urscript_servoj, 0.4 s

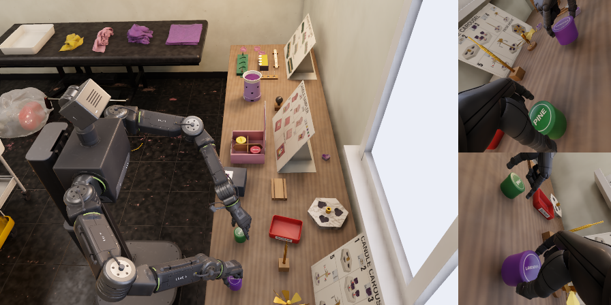R joints 89 60 -121 94 65 -20 3, 563 -302 69, 20 -20 -96, 71 71 0, 33, tips 14 8 105, 12 69 106, 5 37 53, -9 36 47, -18 35 43. L joints 81 6 -113 67 68 -31 34, 580 -87 52, 0 0 -100, -71 71 0, 51, tips 13 4 105, 12 -83 105, 5 -37 62, -8 -34 55, -18 -33 50. Torso joints 744. Base. Camera 623 -893 1316, -6 71 -70, 100 4 -4
servoj([1.5604, 1.0417, -2.1142, 1.6453, 1.1418, -0.3502, 0.0477]) # right
rq_move(151) # right
set_thumb([0.014, 0.008, 0.105]) # right
set_index([0.012, 0.069, 0.106]) # right
set_middle([0.005, 0.037, 0.053]) # right
set_ring([-0.009, 0.036, 0.047]) # right
set_little([-0.018, 0.035, 0.043]) # right
servoj([1.4101, 0.1019, -1.9656, 1.1754, 1.1933, -0.5375, 0.5885]) # left
rq_move(93) # left
set_thumb([0.013, 0.004, 0.105]) # left
set_index([0.012, -0.083, 0.105]) # left
set_middle([0.005, -0.037, 0.062]) # left
set_ring([-0.008, -0.034, 0.055]) # left
set_little([-0.018, -0.033, 0.050]) # left
set_torso([0.744])
set_base([0.000, 0.000, 0.0000])

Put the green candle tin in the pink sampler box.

servoj([1.5616, 1.0421, -2.1142, 1.6464, 1.1424, -0.3508, 0.0476]) # right
rq_move(199) # right
set_thumb([0.015, 0.021, 0.104]) # right
set_index([0.014, 0.057, 0.104]) # right
set_middle([0.005, 0.038, 0.053]) # right
set_ring([-0.009, 0.036, 0.046]) # right
servoj([1.3961, 0.0967, -1.9674, 1.1619, 1.1806, -0.5282, 0.5917]) # left
rq_move(94) # left
set_thumb([0.012, 0.004, 0.105]) # left
set_index([0.013, -0.082, 0.105]) # left
set_ring([-0.009, -0.034, 0.055]) # left
set_little([-0.018, -0.033, 0.049]) # left
set_base([0.000, 0.000, -0.0001])
